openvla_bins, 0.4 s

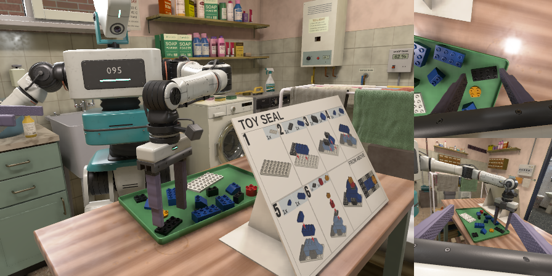R -438 -55 675, 99 0 13, 13 24 -96, 128. L -82 165 630, 3 97 25, -51 23 -83, 74. Base. Camera 358, -4 -97 -25

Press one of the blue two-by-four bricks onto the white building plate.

128 128 128 128 128 128 255 129 143 134 128 128 126 147 128 128 128
